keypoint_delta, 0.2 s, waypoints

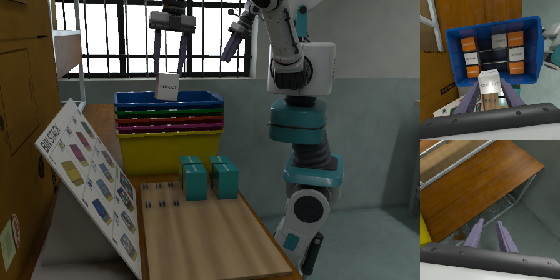R 74 122 1848, -45 89 6, 50 20 84, 38. L -122 118 1171, -10 99 -5, 95 11 28, 59. Base. Camera 1330, 0 27 96, 100 -2 0

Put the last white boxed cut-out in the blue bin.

R500500499500500500500500500 L485535504495499503504500505 B500500500
